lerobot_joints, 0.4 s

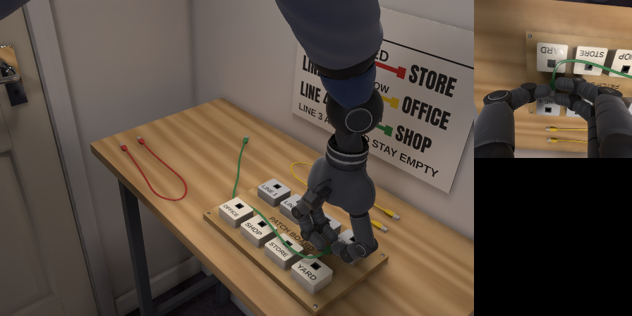R joints 13 119 -49 108 -51 17 47, 381 -845 50, -1 0 -100, 63 77 0, 4, tips 0 -14 159, 15 13 160, -15 11 161. Torso joints 655. Base. Camera -202 -790 605, 82 15 -55, 19 -98 1
{"j1.pos": 13.1, "j2.pos": 119.0, "j3.pos": -48.6, "j4.pos": 107.5, "j5.pos": -50.9, "j6.pos": 17.4, "j7.pos": 47.1, "grip.pos": 3, "thumb_x.pos": 0.0, "thumb_y.pos": -14.4, "thumb_z.pos": 159.3, "index_x.pos": 15.2, "index_y.pos": 12.7, "index_z.pos": 159.9, "middle_x.pos": -15.2, "middle_y.pos": 11.5, "middle_z.pos": 160.5, "t1.pos": 654.8, "forward.pos": 0.0, "left.pos": 0.0, "turn_left.pos": 0.0}

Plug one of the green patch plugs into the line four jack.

{"j1.pos": 12.7, "j2.pos": 118.3, "j3.pos": -48.6, "j4.pos": 106.3, "j5.pos": -50.8, "j6.pos": 17.4, "j7.pos": 46.4, "grip.pos": 0, "thumb_x.pos": 0.0, "thumb_y.pos": -7.6, "thumb_z.pos": 155.7, "index_x.pos": 15.2, "index_y.pos": 6.7, "index_z.pos": 157.1, "middle_x.pos": -15.2, "middle_y.pos": 7.5, "middle_z.pos": 158.5, "t1.pos": 654.8, "forward.pos": 0.0, "left.pos": 0.1, "turn_left.pos": 0.0}
